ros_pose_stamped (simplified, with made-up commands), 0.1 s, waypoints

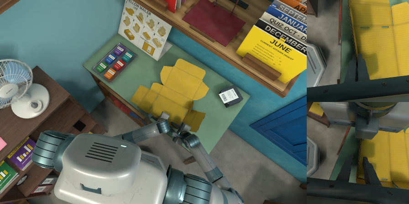R 430 -134 43, 41 49 -77, 91 -22 34, 30. L 462 -41 21, 39 16 -90, 91 -21 36, 3. Base. Camera 90 -107 1369, 33 10 -94, 30 -96 0
right_pose: {position: {x: 0.4301, y: -0.1337, z: 0.0432}, orientation: {x: -0.704, y: -0.624, z: -0.335, w: 0.053}}
right_gripper: {position: 0.0300}
left_pose: {position: {x: 0.4621, y: -0.0412, z: 0.0213}, orientation: {x: 0.748, y: 0.627, z: 0.208, w: 0.067}}
left_gripper: {position: 0.0026}
base: {forward: 0.0000, left: 0.0000, turn_left: 0.000}

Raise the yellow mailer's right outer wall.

right_pose: {position: {x: 0.4308, y: -0.1326, z: 0.0406}, orientation: {x: -0.704, y: -0.624, z: -0.334, w: 0.053}}
left_pose: {position: {x: 0.4592, y: -0.0416, z: 0.0174}, orientation: {x: 0.750, y: 0.627, z: 0.204, w: 0.060}}
left_gripper: {position: 0.0000}
